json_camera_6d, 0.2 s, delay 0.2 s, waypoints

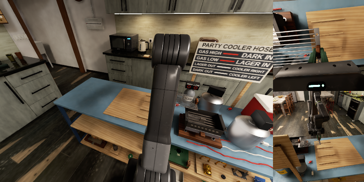R 220 19 790, -4 81 59, -94 -23 25, 14. Base. Camera 1517, 0 -81 -58
{"arm": {"position": [0.220, 0.019, 0.790], "rotation": [-0.342, 0.546, -0.765, -0.939, -0.232, 0.254], "gripper": 0.014}, "base": [0.000, 0.000, 0.000]}

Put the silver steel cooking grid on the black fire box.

{"arm": {"position": [0.263, 0.039, 0.761], "rotation": [-0.330, 0.549, -0.768, -0.944, -0.194, 0.266], "gripper": 0.000}, "base": [0.000, 0.000, 0.000]}
